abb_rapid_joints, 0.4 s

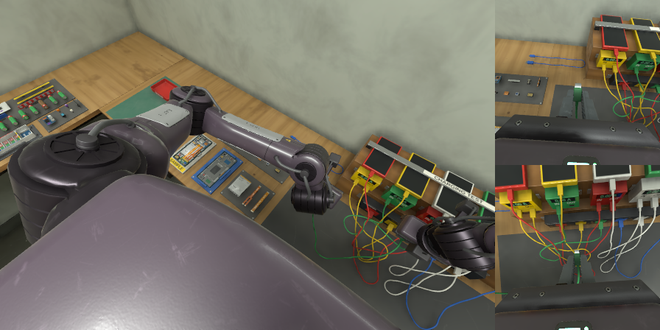R joints 80 55 -99 116 -66 -30 147, 466 -199 1018, 34 0 -94, -1 -100 0, 11. L joints 57 32 -86 114 -63 -74 148, 471 45 1021, 70 -1 -72, -2 -100 0, 14. Torso joints 890. Base. Camera 109 42 1586, 40 33 -85, 63 -78 0
T_ROB_R: MoveAbsJ [80.0,54.6,-99.0,116.3,-65.9,-30.1,147.2], vmax, fine, tool0;
T_ROB_R: g_MoveTo 10.8;
T_ROB_L: MoveAbsJ [56.9,31.5,-86.1,113.9,-63.3,-73.6,148.3], vmax, fine, tool0;
T_ROB_L: g_MoveTo 14.3;
Set_torso [889.9];
Set_base [0.0,0.0,0.0];

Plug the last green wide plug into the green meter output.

T_ROB_R: MoveAbsJ [79.9,55.4,-99.1,116.4,-65.2,-29.9,146.3], vmax, fine, tool0;
T_ROB_R: g_MoveTo 0.0;
T_ROB_L: MoveAbsJ [54.9,30.1,-83.3,112.9,-66.8,-74.4,149.0], vmax, fine, tool0;
T_ROB_L: g_MoveTo 0.2;
Set_base [0.0,-25.7,0.0];
